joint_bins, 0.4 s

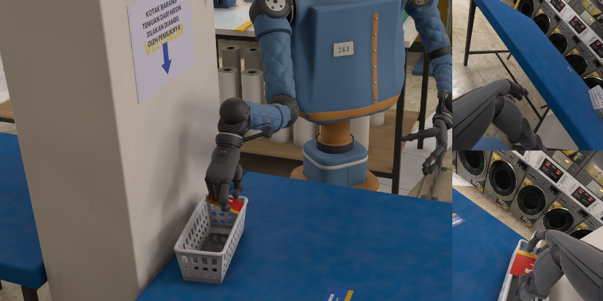R joints 43 8 44 84 -18 -79 -3, 540 -585 156, 4 3 -100, 69 -72 1, 30, tips 19 15 108, 27 78 109, 6 45 65, -13 42 58. L joints -17 35 -21 115 65 -33 47, 312 103 41, -10 -93 -34, -90 -5 42, 96, tips 17 13 122, 29 -106 124, 6 -107 125, -18 -107 121. Torso joints 391. Camera 1845 -1043 960, -85 30 -43, 36 93 -6

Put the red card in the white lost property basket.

129 126 153 134 128 132 91 37 128 128 128 128 128 128 128 128 128 128 128 128 128 128 129 129 127 127 129 255 128 128 128 128 128 128 128 128 128 128 128 128 127
